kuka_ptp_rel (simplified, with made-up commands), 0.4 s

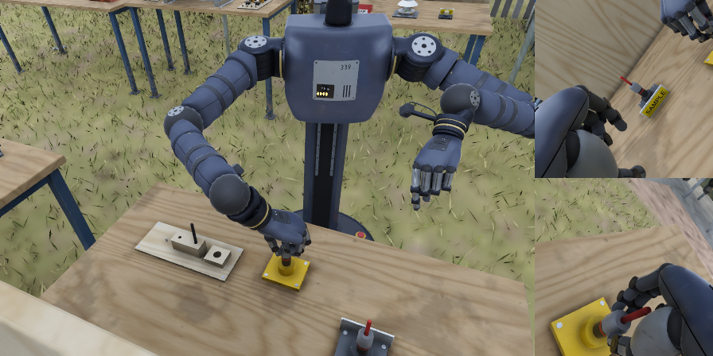R joints 78 30 -74 67 112 -82 -71, 582 -110 86, 0 0 -100, -27 96 0, 18, tips 14 30 124, 24 64 125, 6 62 125, -10 40 64, -21 39 58. L joints 56 57 -45 132 50 -69 27, 512 169 184, 36 -1 -93, -77 56 -31, 28, tips 15 -17 125, 15 -76 125, 6 -43 74, -10 -40 66, -21 -39 59. Torso joints 674. Base. Camera 1086 -73 705, -77 -11 -64, -10 99 -4

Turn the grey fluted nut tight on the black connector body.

R: PTP_REL {A1 1.18, A2 10.63, A3 -5.58, A4 21.38, A5 -19.00, A6 22.92, A7 50.22}
R: GRIP(1.7)
R: SET_thumb({thumb_x 0.8, thumb_y 4.9, thumb_z -2.0})
R: SET_index({index_x -0.6, index_y -3.6, index_z -1.2})
R: SET_middle({middle_x -0.4, middle_y -2.9, middle_z -0.7})
R: SET_ring({ring_x 0.1, ring_y -0.1, ring_z -4.1})
R: SET_little({little_x 0.5, little_y 0.8, little_z -3.5})
L: PTP_REL {A1 -0.08, A2 0.14, A3 0.06, A4 -0.16, A5 0.16, A6 0.24, A7 -0.16}
